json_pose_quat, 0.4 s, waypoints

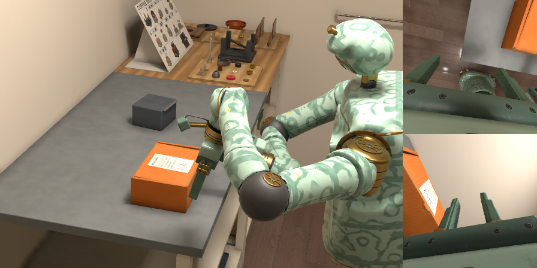R 463 18 1022, 95 4 31, -31 -1 95, 40. L 446 251 1032, 27 0 -96, 2 -100 0, 110. Base. Camera 132 1560 1781, 21 -88 -42, -96 -26 5
{"right": {"position": [0.463, 0.018, 1.022], "rotation": [0.562, 0.406, 0.426, 0.582], "gripper": 0.040}, "left": {"position": [0.446, 0.251, 1.032], "rotation": [0.001, -0.991, -0.011, -0.134], "gripper": 0.110}, "base": [0.000, 0.000, 0.000]}

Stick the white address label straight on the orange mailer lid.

{"done": true}
